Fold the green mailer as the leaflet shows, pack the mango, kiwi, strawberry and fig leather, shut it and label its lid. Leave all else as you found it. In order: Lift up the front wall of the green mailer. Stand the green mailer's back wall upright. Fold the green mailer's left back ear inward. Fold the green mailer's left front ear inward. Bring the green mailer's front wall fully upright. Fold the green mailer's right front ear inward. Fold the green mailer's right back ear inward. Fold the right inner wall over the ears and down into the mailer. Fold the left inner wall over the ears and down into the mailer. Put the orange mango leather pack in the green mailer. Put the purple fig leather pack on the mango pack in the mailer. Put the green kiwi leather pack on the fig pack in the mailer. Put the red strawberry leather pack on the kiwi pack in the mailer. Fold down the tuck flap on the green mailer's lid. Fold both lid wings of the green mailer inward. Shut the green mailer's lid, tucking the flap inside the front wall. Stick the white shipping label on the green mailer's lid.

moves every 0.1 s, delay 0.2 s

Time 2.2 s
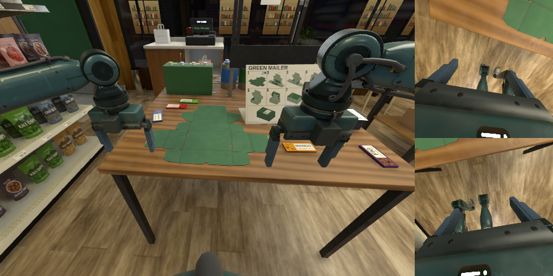C537 R554566317500600499600500500110e621522285 L450575339500600500600500501110e393529291 E500537

hold
R500497500 L500498500
R500491500e500491500 L500491500e500491500
R500483500e500482500 L500483500e500482500
R500477500e500477500 L500477500e500477500
R500474500e499477500 L500474500e501477500
R500476500e499479500 L500476500e501479500
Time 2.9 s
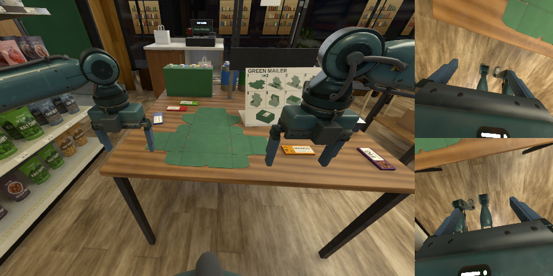C537 R554565317500600499600500500110e620523285 L450574339500600500600500501110e393531291 E500537

R500481500e500482500 L500481500e500482500
R500483500e500482501 L500482500e500482500
R500481500e500480500 L500481500e500480500
R500482500e500481500 L500483500e500481500
R500489500e501485500 L500489500e499485500
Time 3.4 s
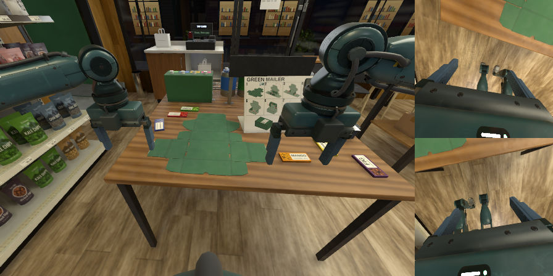C537 R554564317500600499600500500110e620522285 L450573339500600500600500501110e393530291 E500537

hold
R500500500 L500500500
hold
hold
hold
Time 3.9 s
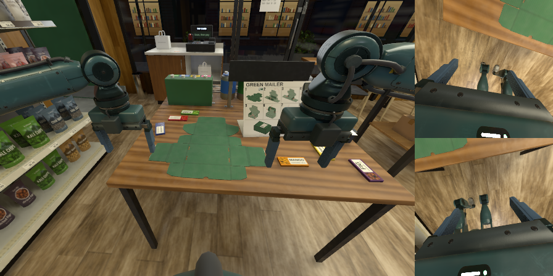C537 R554566317500600499600500500110e621522285 L450575339500600500600500501110e393530291 E500537

hold
R498500500500500501500
R495500499499501503500
R492501497498502505500
R488501496498503508500e501500498
R484501495497504510500e503500497
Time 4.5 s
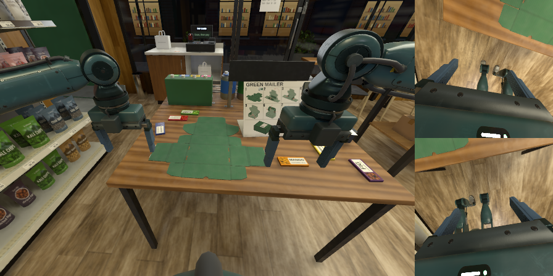C537 R553566317498600499600502500110e621522286 L450574339500600500600500501110e393529291 E500537

R481499495497505512500e503501497
R477498494496506514500e503502497
R474496493494508517500e504504496
R472493493493509519500e504503495
R470490494492511520500e505504495
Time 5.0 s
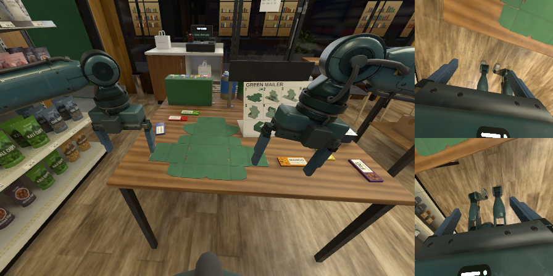C537 R545566315481598495598518492110e622523284 L450575339500600500600500500110e393530291 E500537

R468485495491513522500e505503494
R467480497489514524500e505503494
R468475500488516525500e505504494
R470471503486518526500e506505493
R473467508484520527500e506506493
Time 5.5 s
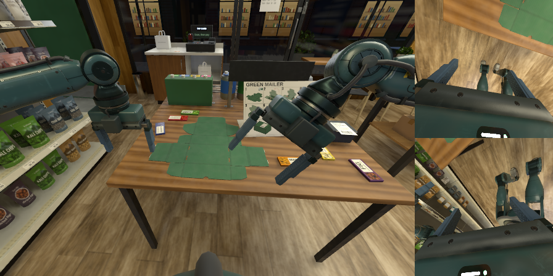C537 R528560311445583489581549468110e624524282 L450575339500600500600500501110e393529291 E500537

R478463514482522528500e506506492
R484460521481523528500e506506492
R491458527480524528500e506505492
R499460534478526529500e507506491
R509464540477528529500e506507491
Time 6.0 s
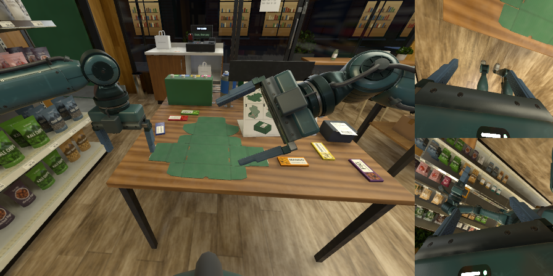C537 R513540317408539500526561425110e627527278 L450575339500600500600500501110e393529291 E500537

R519469545475529529500e506506490
R528476548474529529500
R538485550474530528500
R547495549473531527500
R554505546472532527500e505504490
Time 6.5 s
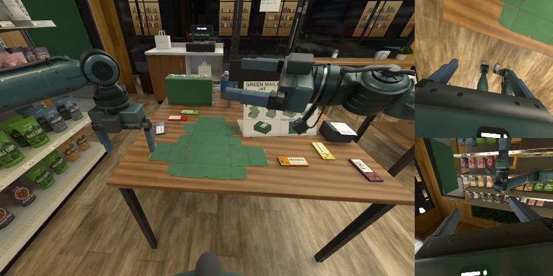C537 R520522339409498542458516411110e631530273 L450574339500600500600500501110e393529291 E500537

R557514540470532528500e504508493
R553521533466530532500e501505498
R543525525463527538500
R532529515463525540500
R525535506463524539500
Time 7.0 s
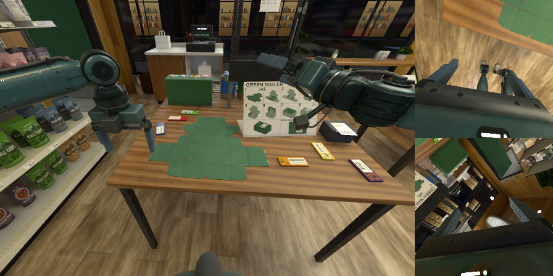C537 R547527362451499587429442459110e633533269 L450575339500600500600500500110e393530291 E500537

R520540497464524536500e496503509
R515542489465524532500e495504510
R511543481465524528500e496503509
R508541474466524524500e497503508
R505538468468523520500e496503508
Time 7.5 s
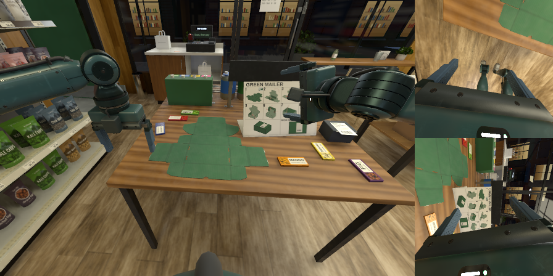C537 R560546364482540590485409538110e632533272 L450574339500600500600500501110e393529291 E500537

R503534464469522517500e496502507
R501528461470520513500e498503506
R501522460472518510500e497503506
R501518460474517507500e497501505
R500514462477515504500e498503505
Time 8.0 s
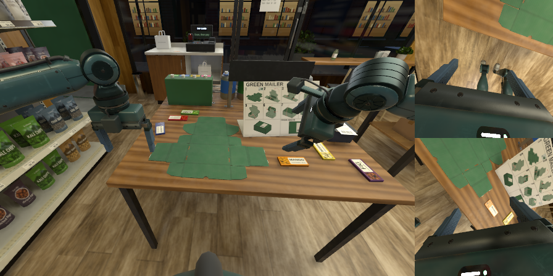C537 R563565347493582557539449577110e630535276 L450575339500600500600500501110e393529291 E500537

R500509465479513502500e498502505
R501505468481511501500e499503504
R502503472484509500500
R502502475487507499500
R501500479489505499500
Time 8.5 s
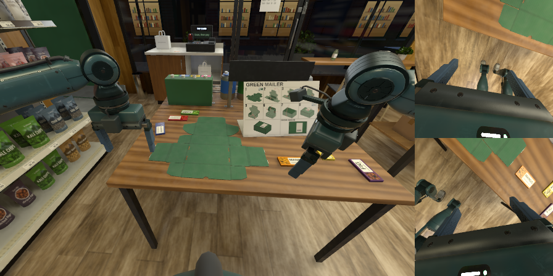C537 R564572326497598520563486577110e629537279 L450575339500600500600500501110e393529291 E500537

R501499484491504499500
R501499489494503499500e499502502
R501500494496502500500e499505502
Re499501501
R500500499
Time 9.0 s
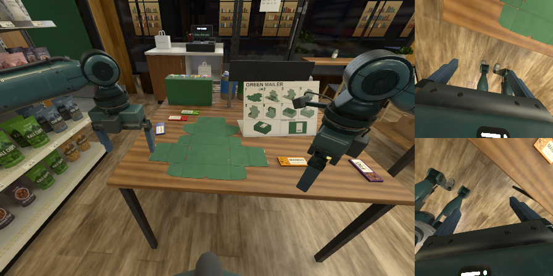C537 R565572316500600502570499571110e628537279 L450575339500600500600500501110e393530291 E500537

hold
R500500500
hold
B505501498
B515504495
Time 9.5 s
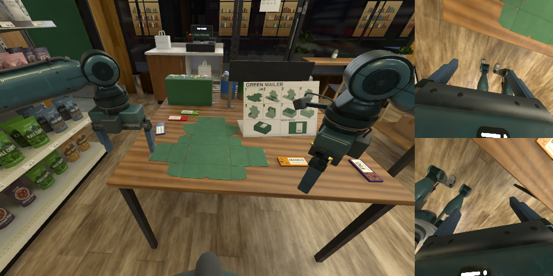C537 R565572315500600500571500571110e628537279 L450575339500600500600500501110e393530291 E500537

B528507490
B541510486
B551513483
B557514481
B560514480
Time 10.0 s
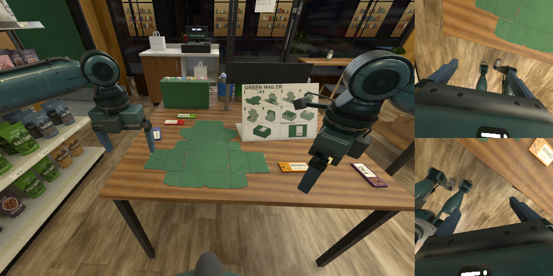C537 R565572315500600500571500571110e628537278 L450575340500600501600500501110e394530288 E500537

B559514480
B555513481
B548512483
B538510487
B526506491
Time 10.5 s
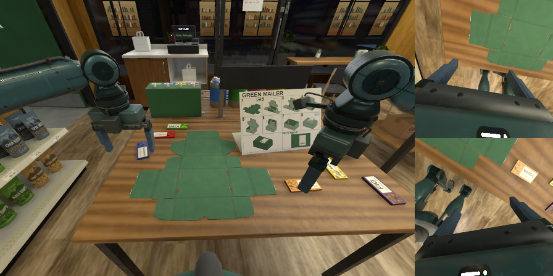C537 R565572315500600500571500571110e628537277 L450575339500600500600500501110e394530287 E500537

B513503495
hold
hold
hold
hold
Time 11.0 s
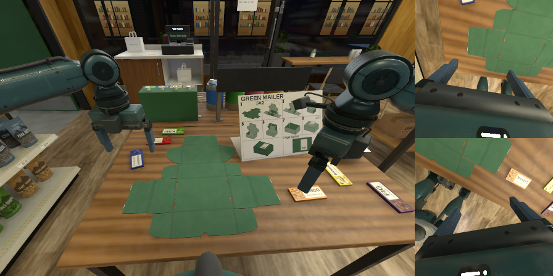C537 R565572315500600500571500571110e628537280 L450575339500600500600500501110e393530291 E500537

hold
hold
hold
E502511
E507531
E511551
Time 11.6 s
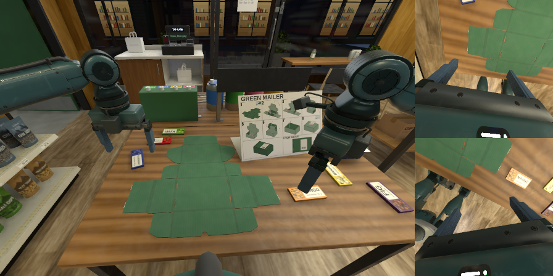C537 R565572315500600500571500571110e628537279 L450575339500600500600500500110e393530291 E500537

E511554
E508538
hold
hold
hold
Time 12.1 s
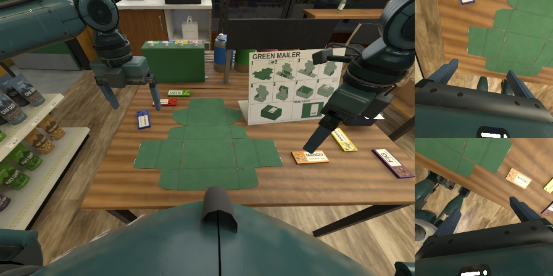C549 R569568315500600500574500568110e630534276 L455571344500600500600500496110e396526298 E503549

hold
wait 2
R483513500501492500493 L510506501500492500494
R466526500501484500485 L520512502500485500487
R459531501501481499500 L524515503500482500500
R459530500502481499487 L524515503500481500494
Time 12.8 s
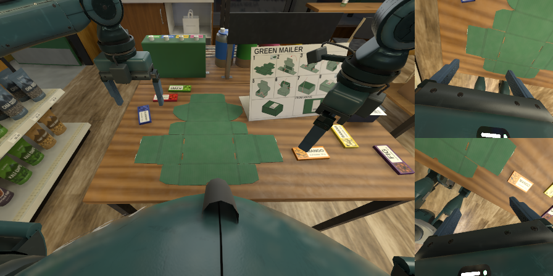C550 R564572315500600501568500573105e629534278 L459573345500600500600500503100e397526300 E503550

R459531499502480500500 L524514502500481500500
R460531500502481500493 L523514503500482500493
R460530501502481499500e472513527 L523515503500482500500
R459530500502481499492e469513526 L523515503500482500494
R460531500502481499500e466514524 L524514503500482499500
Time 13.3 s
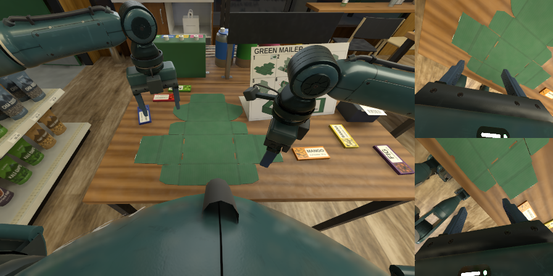C550 R542589314500600504538497592080e616541294 L471581347500600500593500537084e406528307 E503550

R462531500501481499494e468516520 L524514502500482499493
R465531500501482500500e469515516 L524514503500482500500
R471533500502484500500 L524514503500482500494
R481535500501490500500 L524514503500482500500
R488535500 L524514502501481500493e521504508
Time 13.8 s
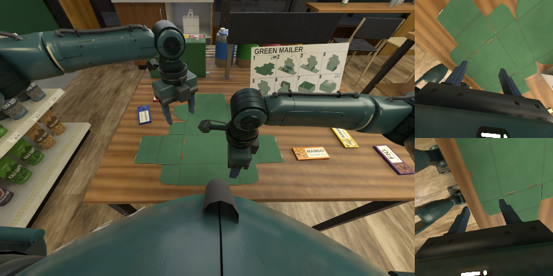C550 R522606314500600506504494600066e598549306 L484588348500600500575500566066e417530313 E503550

R495522500 L523514502501482500500e521502507
R499507500501500500500 L523514503500482500494
L524514503500482500500
L524514503500482500493
L524514502500482500500
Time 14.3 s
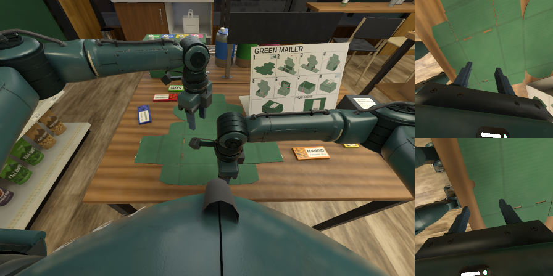C550 R517617314500600507497493600066e592556307 L497596350500600500548500588051e428533318 E503550

L523514502500481500494
L523515502500482500500
L522516503501482500495
L520519503501483500500
L516521502500485499500
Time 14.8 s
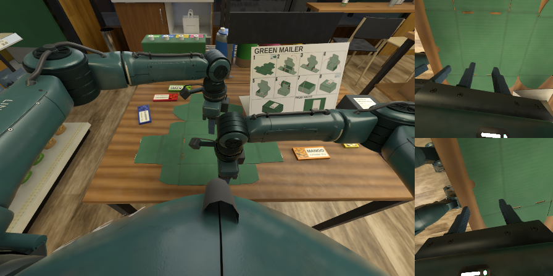C550 R517617314500600507497493600066e592556307 L510604351500600500515500599034e441538320 E503550

L511527501500492499500e512512499
L507529501
L503520500500500500500
hold
hold
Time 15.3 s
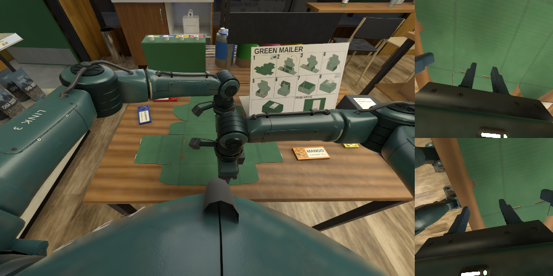C550 R517617314500600507497493600066e592556307 L516617352500600500498500600033e450545320 E503550

hold
hold
R500515502 L500513502
R499528503 L500525503
R500529502 L500527502
R500523501500501500500 L501521502
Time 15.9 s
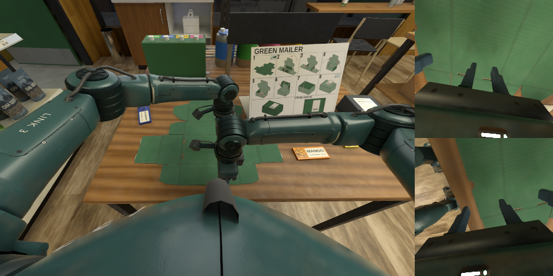C550 R517621315500600507497493600066e592557307 L516622353500600500498500600033e451547320 E503550

R500516501 L500515501
R500510501 L500509500
R500506501 L500505500
hold
hold
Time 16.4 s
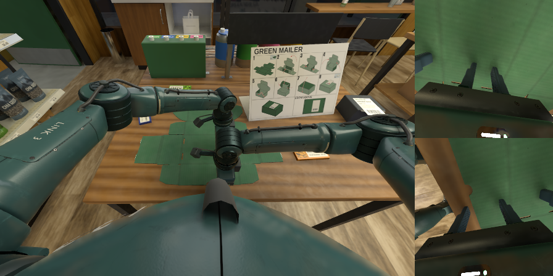C550 R517630315500600506498494600066e591562306 L516630354500600500498500600033e453553319 E503550

R500504504 L500510500
R500502507 L500514500
R500501509 L500515499
R500501511 L500516498
R500501511 L500516497
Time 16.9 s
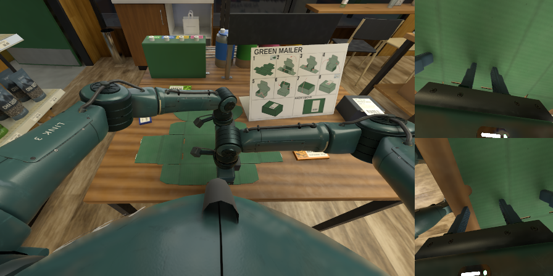C550 R517630317500600506498494600067e591563306 L517630354500600501498499600033e454553320 E503550

R500501510 L500515496
R501497508
R501492507
R501487508
R501486508
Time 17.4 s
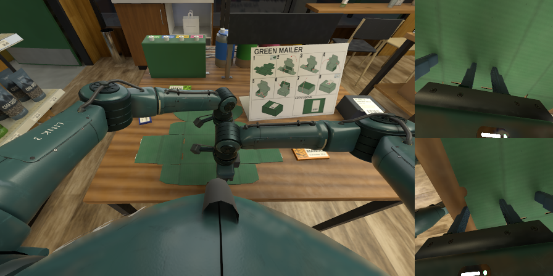C550 R517629318500600505498495600067e590562307 L517630354500600501498499600033e454553319 E503550

R501485510505500500500
R501484511508500500500
R501483512511501500500
R501482513513501500500
R501482515515500501500
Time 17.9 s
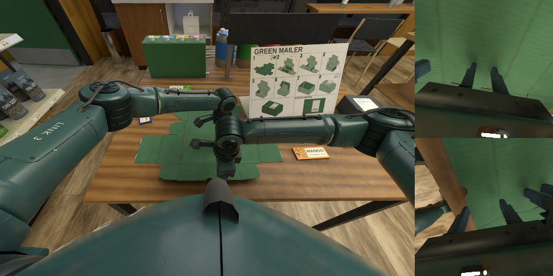C550 R517622320500599512497488599068e591559307 L517630354500600501498499600033e453553319 E503550

R501482517517500501500e501488502
R501483518519501500500e499489503
R501484516521501500487e497491503
R501487502521501500500
R501491486521501500478
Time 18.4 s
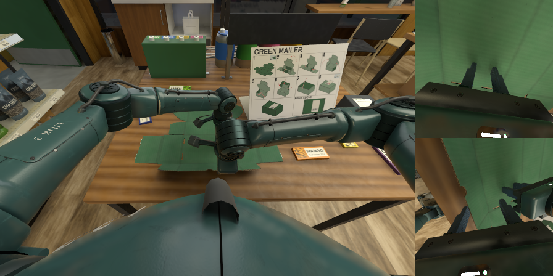C550 R517613324499594534498466594067e592554309 L517630354500600501498499600033e453553320 E503550

R501507472520500500500
R501523469519500500486
R501535475514500500500
R500537486509500500500
R500525504
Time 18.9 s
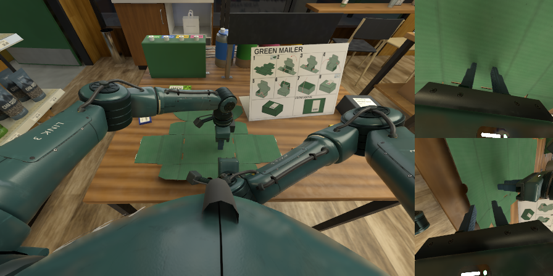C550 R517616313499573568499432573033e585559309 L517630354500600501498499600033e453553319 E503550

R500509519501500500500
R500497525e507485504
R500491523499500500486
R500490518
R500491513500500500480
